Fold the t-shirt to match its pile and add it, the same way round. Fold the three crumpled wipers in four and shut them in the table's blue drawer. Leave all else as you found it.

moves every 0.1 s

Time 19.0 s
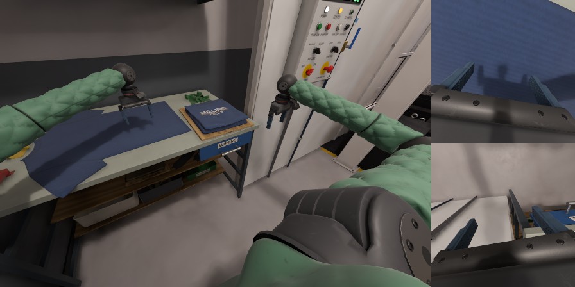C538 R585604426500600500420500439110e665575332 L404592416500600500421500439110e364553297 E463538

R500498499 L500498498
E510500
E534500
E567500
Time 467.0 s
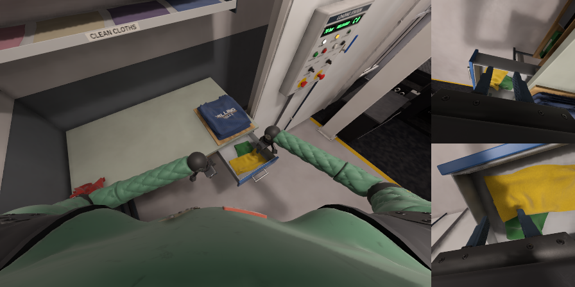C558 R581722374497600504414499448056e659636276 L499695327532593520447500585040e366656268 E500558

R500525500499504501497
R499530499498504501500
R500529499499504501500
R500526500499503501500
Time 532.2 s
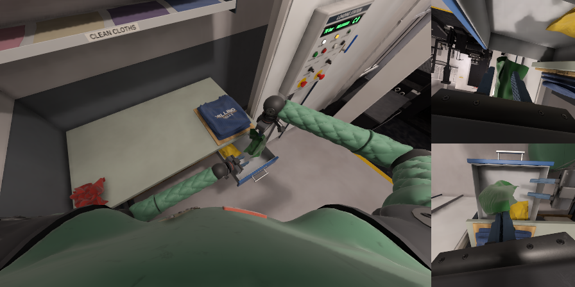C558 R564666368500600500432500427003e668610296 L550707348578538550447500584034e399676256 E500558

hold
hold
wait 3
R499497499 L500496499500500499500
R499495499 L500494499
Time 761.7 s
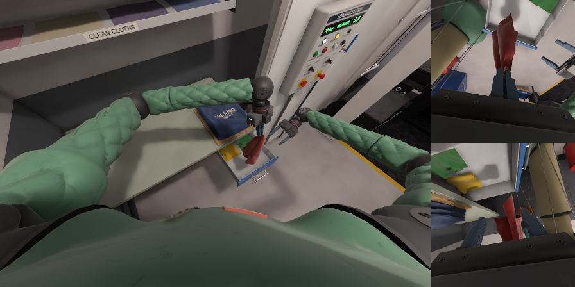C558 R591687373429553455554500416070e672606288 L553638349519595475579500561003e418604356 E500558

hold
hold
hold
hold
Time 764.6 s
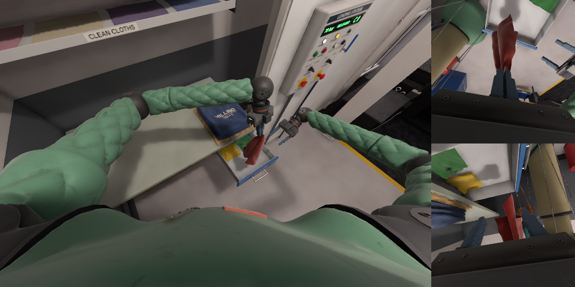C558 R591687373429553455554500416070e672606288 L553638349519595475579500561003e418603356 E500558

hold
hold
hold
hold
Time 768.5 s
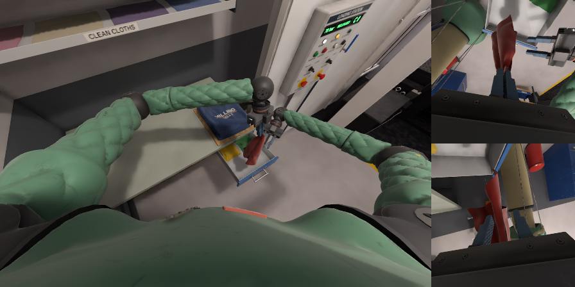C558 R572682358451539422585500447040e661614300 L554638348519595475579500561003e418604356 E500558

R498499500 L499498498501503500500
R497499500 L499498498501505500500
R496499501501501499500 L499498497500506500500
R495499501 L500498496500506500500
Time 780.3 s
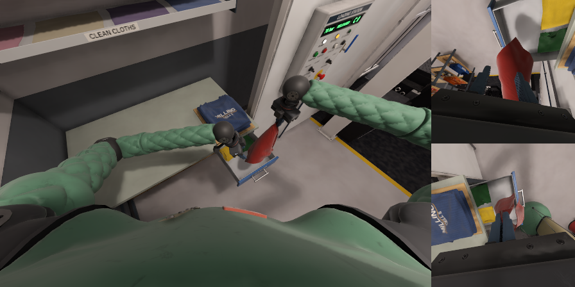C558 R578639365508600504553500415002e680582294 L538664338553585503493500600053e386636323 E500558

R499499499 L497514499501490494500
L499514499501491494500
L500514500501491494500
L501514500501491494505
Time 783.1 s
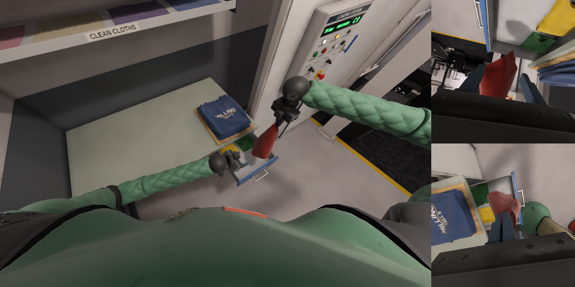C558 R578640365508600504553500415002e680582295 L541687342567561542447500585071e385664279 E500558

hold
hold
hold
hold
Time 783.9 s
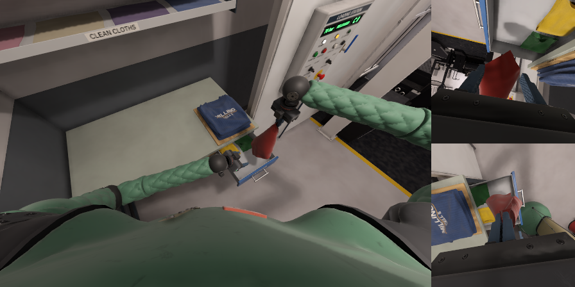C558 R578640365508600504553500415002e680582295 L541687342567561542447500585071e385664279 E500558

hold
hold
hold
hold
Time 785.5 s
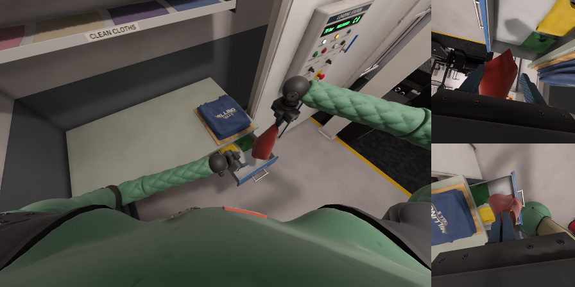C558 R578640365508600504553500415002e680582295 L541687342567561542447500585071e385664279 E500558

hold
hold
hold
hold
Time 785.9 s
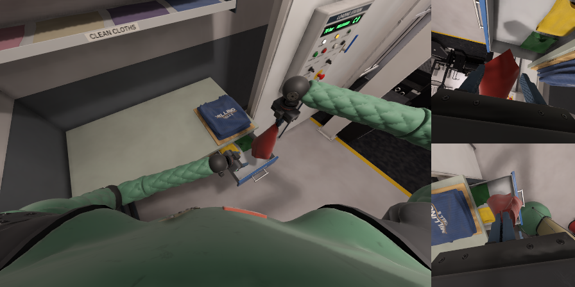C558 R578640365508600504553500415002e680582295 L541687342567561542447500585071e385664279 E500558

hold
hold
hold
hold
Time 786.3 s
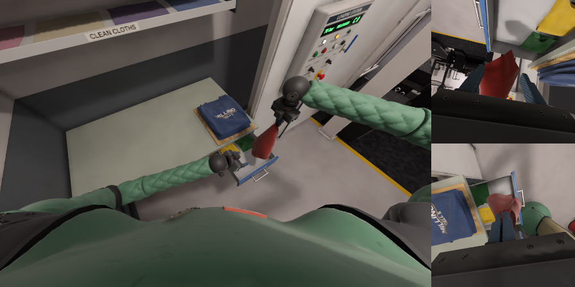C558 R578640365508600504553500415002e680582295 L541687342567561542447500585071e385664279 E500558

hold
hold
hold
hold
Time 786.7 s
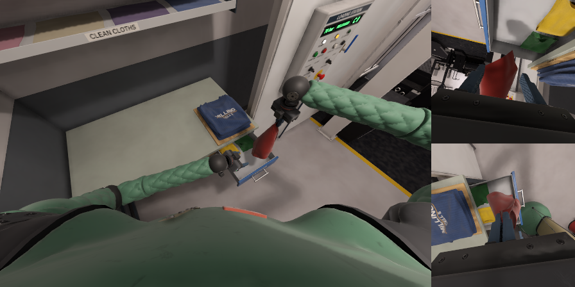C558 R578640365508600504553500415002e680582295 L541687342567561542447500585071e385664279 E500558

hold
hold
hold
hold
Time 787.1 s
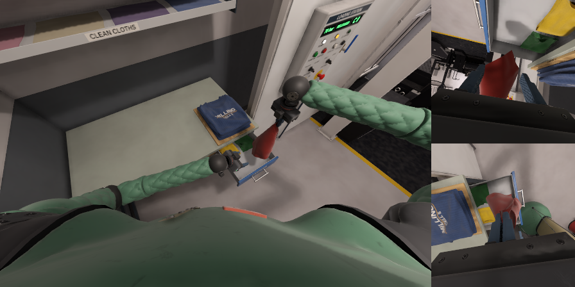C558 R578640365508600504553500415002e680582295 L541687342567561542447500585071e385664279 E500558

hold
hold
hold
hold
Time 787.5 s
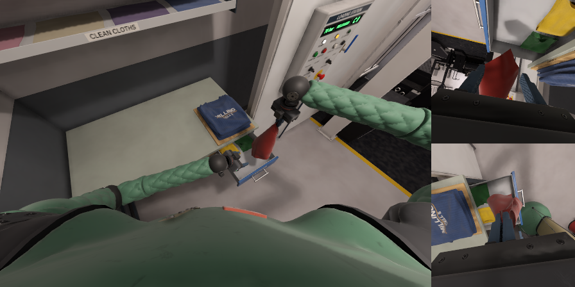C558 R578640365508600504553500415002e680582295 L541687342567561542447500585071e385664279 E500558

hold
hold
hold
hold
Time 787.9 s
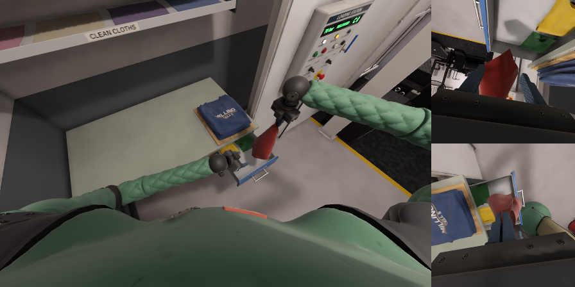C558 R578640365508600504553500415002e680582295 L541687342567561542447500585071e385664279 E500558

hold
hold
hold
hold
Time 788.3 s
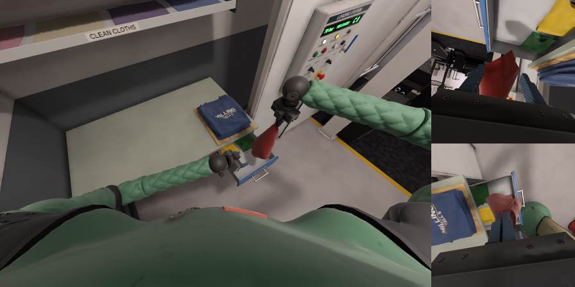C558 R578640365508600504553500415002e680582295 L541687342567561542447500585071e385664279 E500558

hold
hold
hold
hold
hold
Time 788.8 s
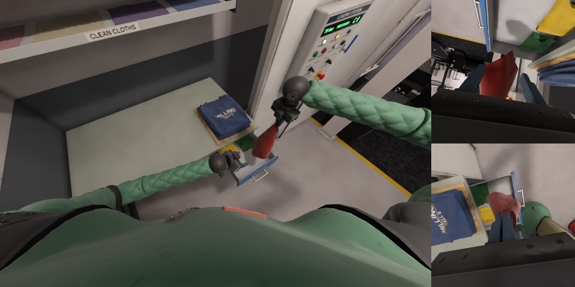C558 R578640365508600504553500415002e680582295 L541687342567561542447500585071e385664279 E500558

hold
hold
hold
hold
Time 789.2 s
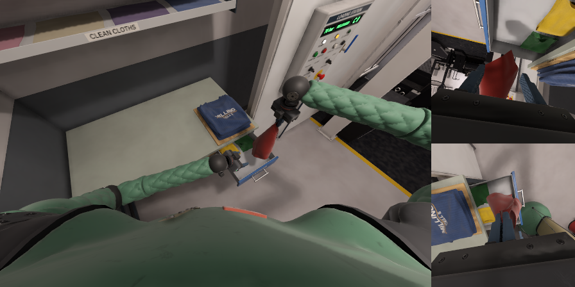C558 R578640365508600504553500415002e680582295 L541687342567561542447500585071e385664279 E500558

hold
hold
hold
hold
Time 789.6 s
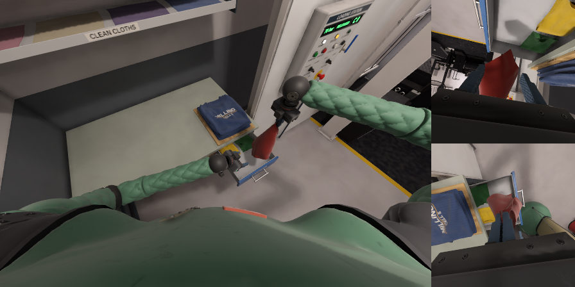C558 R578640365508600504553500415002e680582295 L541687342567561542447500585071e385664279 E500558

hold
hold
R499498499501500499500 L500496499501499499500
R499498499502500497500 L501492499501498498497e503501500
R500499500503500496500 L502487499502498497500e504502499
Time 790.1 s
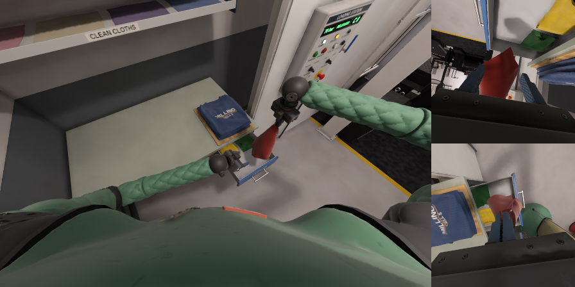C558 R578640365509599506553500415002e680582295 L541686342567560543446500584071e385664278 E500558

R500499500503500495500 L503483499503497496500e505504497
R500499500504501494500 L504479499503497496500e507506496
R500499501504501494500 L505475500503497495500e509506495
R501500501504501494500 L505474500503497495500e510506496
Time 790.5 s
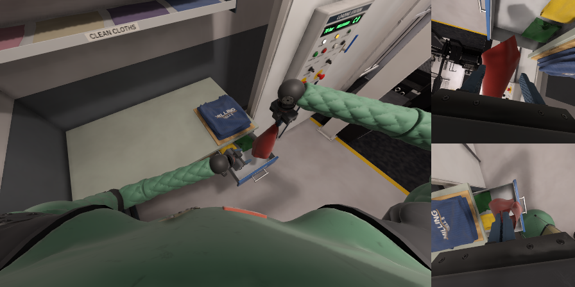C558 R579640366518598511552500415002e679583297 L544677342569554549442500581068e387666276 E500558

R501500501504500493500 L506474500503496495497e511506496
R501500501504500492500 L506476501504496496500e512507496
R501500502504501492500 L507477501504497496500e514507495
R501501502505501493500 L508477502504497496500e516508496
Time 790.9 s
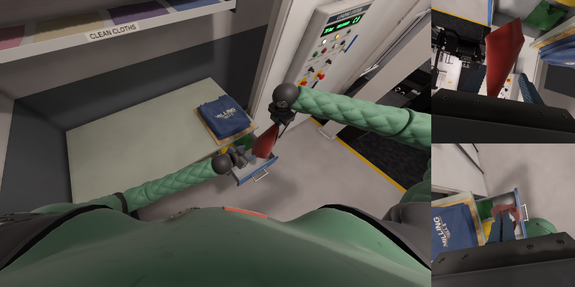C558 R580641367528594517552500414002e677585300 L547667343569547554438500579065e392669273 E500558

R501500501505501493500 L510477504503496495500e519508498
R502500501504501493500 L513478506503495495500
R501500501504500493500 L516478507504495496497
R501500501504500493500 L518477508504496496500
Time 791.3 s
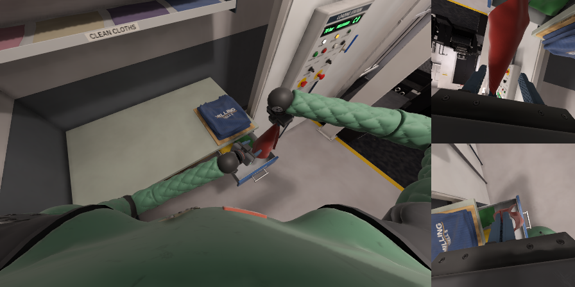C558 R581642368537590523551500414002e675586303 L553658346568540561433500574065e401673270 E500558

R501500500504501493500 L518477509504496496500
R500499500503501494500 L516480509504496496500
R499499500503500495500 L514483507504496496495
R499499500503500495500 L510487505503496497500
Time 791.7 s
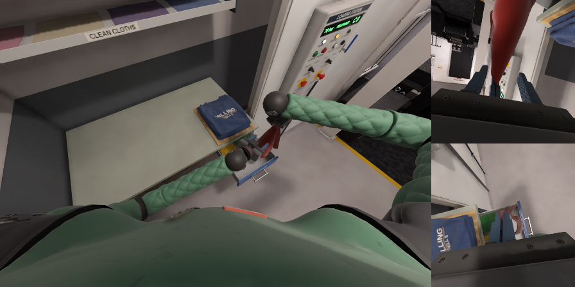C558 R581642368544586526551500414002e672587305 L560651350567533567429500571060e412676269 E500558

R500499500502501496500 L507491502502497497500
L503495501
R499498499501500499500 L500497500
hold
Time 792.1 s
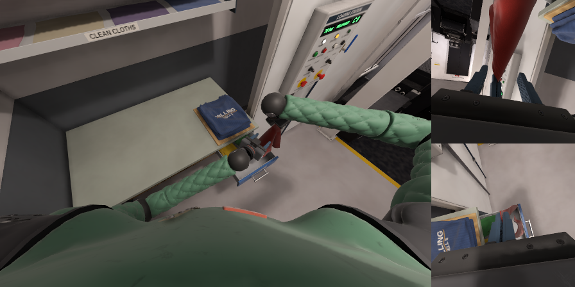C558 R582642369547584528550500414002e671588306 L561649350566531568428500569060e416678268 E500558

hold
hold
hold
hold
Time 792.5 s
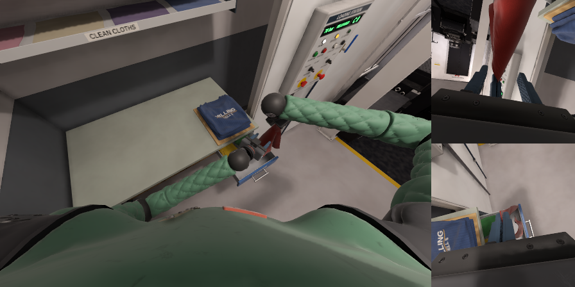C558 R582642369547584528550500414002e671588306 L561649350566531568428500569060e416678268 E500558

hold
hold
hold
hold
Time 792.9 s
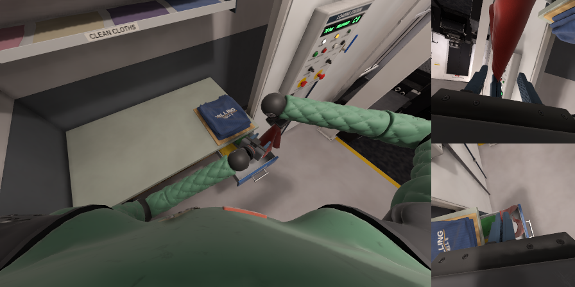C558 R582642369547584528550500414002e671588306 L561649350566531568428500569060e416678268 E500558

hold
hold
hold
hold
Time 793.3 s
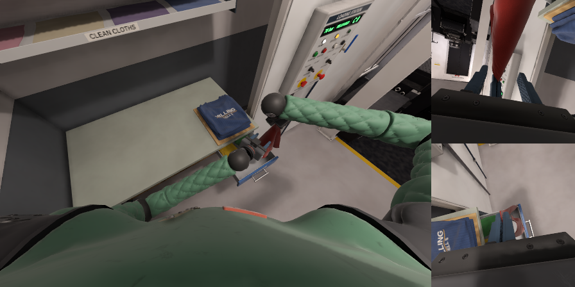C558 R582642369547584528550500414002e671588306 L561649350566531568428500569060e416678268 E500558

hold
hold
hold
R499498499499503501500 L496501497
R499498499499507501500 L493503495500500501500
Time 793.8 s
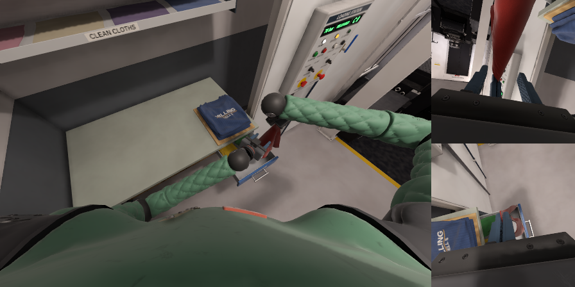C558 R582642369547584527549500413002e671588306 L561650350566531568428500569060e416678267 E500558

R499499499499510501500 L489506493499501501500
R499499499499511501500e496497508 L487508491499502501500e484496502
R499498499499512502500e497489510 L485510490499502501500e481495500
R499497499500514503500e498485511 L485512489499501502500e482496498
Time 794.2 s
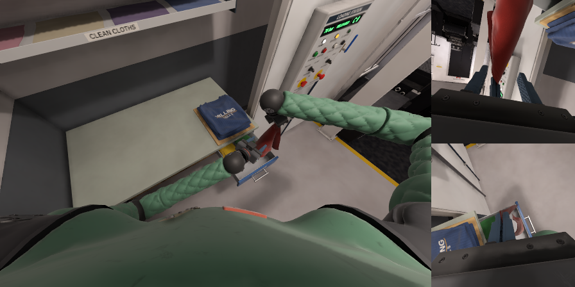C558 R582642369549585518535500406002e670587309 L556653347567533567429500571060e409677266 E500558

R499499499499515503500e498487510 L488513491498501502500
R500499499499515503500e498486510 L491513493
R500498500500515503500e498486509 L495513496499501501500
R500498500500516503500e498485509 L497515497498501502500
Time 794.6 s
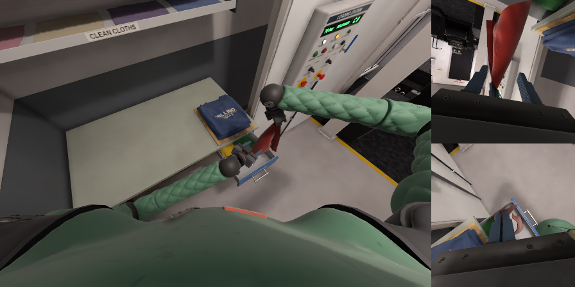C558 R582642369548588507514500401002e670581313 L553660345567536565430500571060e404676263 E500558

R500498500499516503500e498485509 L498515498498501502500
R500498500499516503500e498486508 L498516498498501502500
R499498499500516502500e499486507 L498518498
R499498499501516502500e499484507 L498519498498501502500
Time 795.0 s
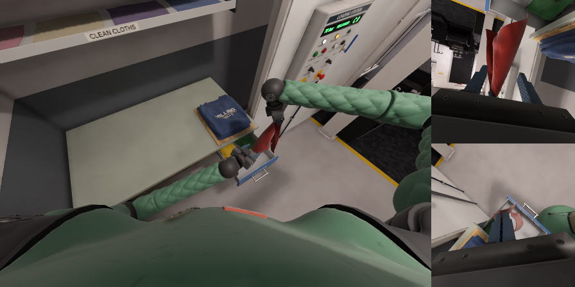C558 R582642369545589496491500400002e669575316 L552667344566540563431500572060e402675263 E500558

R499498499501515502500e499486506 L498520498498501502500
R499498499500514502500 L498520499498500502500
R500498499500514502500 L499521498498500502500
R500499499500514501500 L499520498498501502500
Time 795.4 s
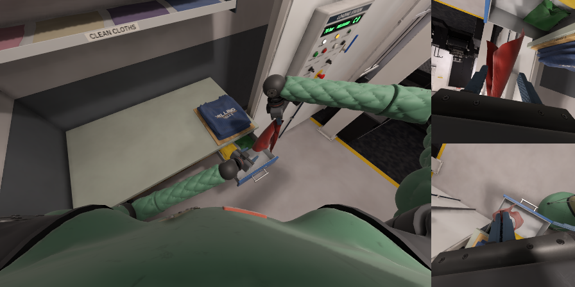C558 R583642369540591487470500405002e669571317 L552676344566543562431500573060e402675262 E500558

R500498499501515501500 L499520498498501502500
R499498499500515500500 L498519499
R500498499500515500500e500499501 L498517499499500502500
R500498500501515500500 L498515499498501502500
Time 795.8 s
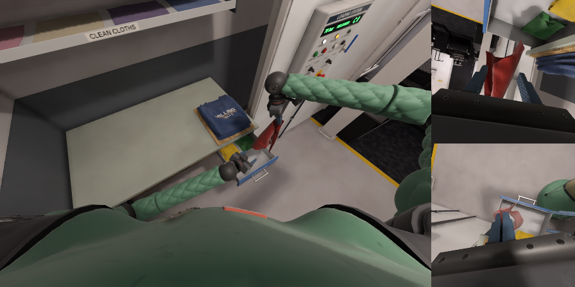C558 R583642369537591480453500412002e669572316 L552684344565546560432500573060e401675261 E500558

R500497500501515501500 L499511498498501502500
R499498499500515501500 L499510498
R500498499500515501500 L499507498499500501500
R500498498500515500500 L499504499499500501500
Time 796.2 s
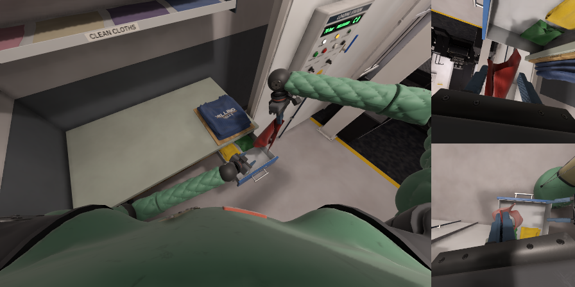C558 R583642370530591473433500426002e670573315 L552689344564549559433500574060e401675261 E500558

R500498499501515500500
R499498500501514500500
R499498499501513500500
R499497499500513500500
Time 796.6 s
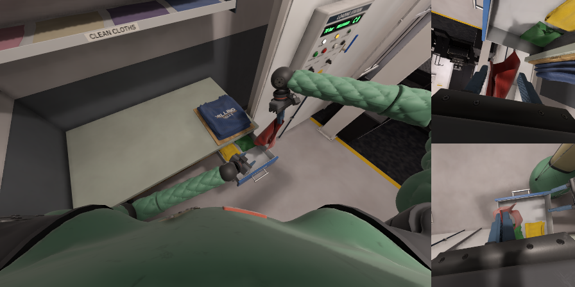C558 R584642370524592468420500440002e671573313 L551690344564550558433500574060e401675262 E500558

R499497499500512501500
R499498499501511501500
R499499498501509500500
R500498498500508500500
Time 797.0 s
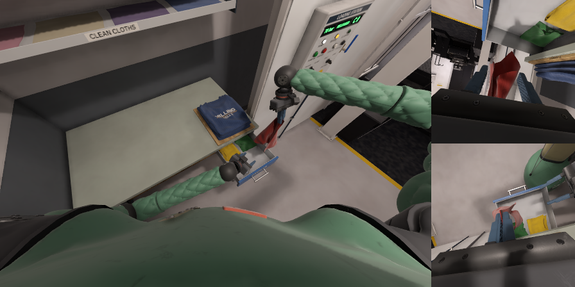C558 R584642370518592465411500454002e672574311 L551690344564550558433500574060e401675262 E500558

R499498499500505500500
hold
hold
hold
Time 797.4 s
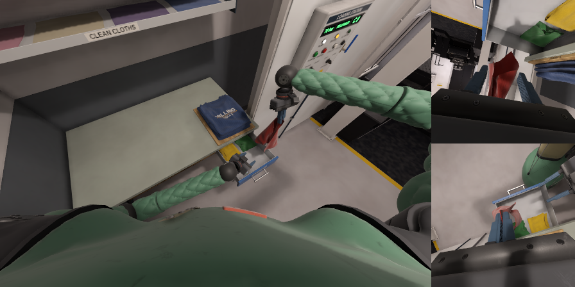C558 R584642370516592464409500459002e673574311 L551690344564550558433500574060e401675262 E500558

hold
hold
hold
hold
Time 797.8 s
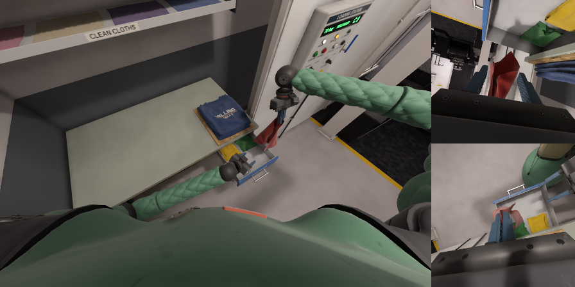C558 R584642370516592464409500459002e673574311 L551690344564550558433500574060e401675262 E500558

hold
hold
hold
hold
